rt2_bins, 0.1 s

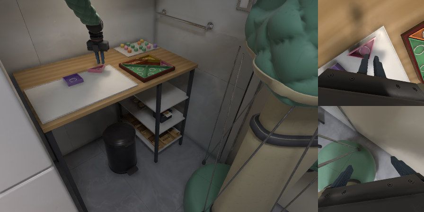R 22 -272 448, 40 -1 -92, -4 -100 -1, 110. L 448 806 918, 0 -1 -100, -10 -100 1, 16. Base. Camera -589 511 1405, 79 -5 -62, -3 -100 4

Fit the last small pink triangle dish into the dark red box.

0 128 128 128 128 128 128 0 128 128 121 128 128 128 218 128 128 128
